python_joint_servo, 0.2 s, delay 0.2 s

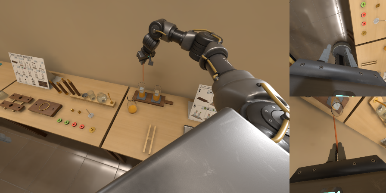R joints 84 40 -78 69 -70 -19 113, 720 -369 369, 47 1 -88, -1 100 0, 5. L joints 113 50 -120 103 -75 12 -24, 505 394 383, 0 0 -100, 26 -96 0, 42. Torso joints 924. Base. Head -30 51. Camera 116 -38 834, 54 -31 -78, -50 -87 0
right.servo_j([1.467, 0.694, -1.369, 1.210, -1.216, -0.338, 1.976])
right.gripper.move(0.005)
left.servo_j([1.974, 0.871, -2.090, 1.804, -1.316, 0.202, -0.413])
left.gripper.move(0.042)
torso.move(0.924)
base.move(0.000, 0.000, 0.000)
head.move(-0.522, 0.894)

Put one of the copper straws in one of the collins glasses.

right.servo_j([1.446, 0.679, -1.377, 1.192, -1.200, -0.347, 1.965])
right.gripper.move(0.000)
left.servo_j([1.973, 0.870, -2.090, 1.801, -1.316, 0.203, -0.414])
